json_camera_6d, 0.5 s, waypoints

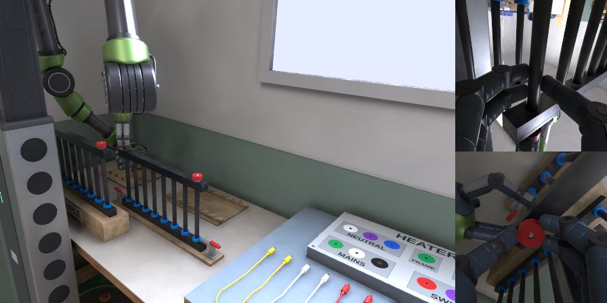R -348 -24 1127, -3 94 33, 13 33 -93, 19, tips 0 -20 144, 12 16 146, -12 15 146. L -354 45 1158, 2 34 -94, 100 2 3, 8, tips 0 16 146, 12 -9 146, -12 -8 146. Base. Camera 619, 3 -94 -34
{"right": {"position": [-0.348, -0.024, 1.127], "rotation": [0.991, -0.011, 0.131, 0.127, 0.333, -0.934], "gripper": 0.019, "thumb": [0.000, -0.020, 0.144], "index": [0.012, 0.016, 0.146], "middle": [-0.012, 0.015, 0.146]}, "left": {"position": [-0.354, 0.045, 1.158], "rotation": [-0.031, 0.941, 0.336, 0.999, 0.022, 0.031], "gripper": 0.008, "thumb": [0.000, 0.016, 0.146], "index": [0.012, -0.009, 0.146], "middle": [-0.012, -0.008, 0.146]}, "base": [0.000, 0.000, 0.000]}

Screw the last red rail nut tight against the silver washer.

{"right": {"position": [-0.348, -0.023, 1.127], "rotation": [0.918, 0.162, -0.363, -0.396, 0.297, -0.869], "gripper": 0.003, "thumb": [0.000, -0.002, 0.137], "index": [0.012, 0.001, 0.141], "middle": [-0.012, 0.000, 0.140]}, "left": {"position": [-0.354, 0.045, 1.158], "rotation": [-0.032, 0.942, 0.335, 0.999, 0.023, 0.031], "gripper": 0.000, "thumb": [0.000, -0.006, 0.136], "index": [0.012, 0.010, 0.136], "middle": [-0.012, 0.016, 0.131]}, "base": [0.000, 0.000, 0.000]}
